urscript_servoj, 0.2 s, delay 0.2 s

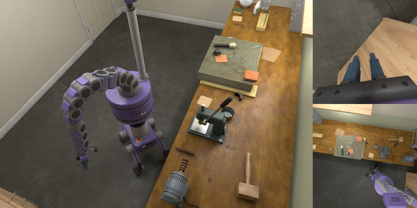R joints 59 20 5 26 -25 -2 45, 316 -496 799, 25 -26 -93, 97 4 25, 26. Torso joints 132. Base. Camera 1091 -208 2198, -57 22 -79, 44 89 -7
servoj([1.0288, 0.3557, 0.0936, 0.4580, -0.4284, -0.0400, 0.7897])
rq_move(184)
set_torso([0.132])
set_base([0.000, 0.000, 0.0000])

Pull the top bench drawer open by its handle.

servoj([1.0424, 0.3510, 0.0751, 0.4663, -0.4117, -0.0497, 0.7964])
set_base([-0.022, 0.060, 0.1410])
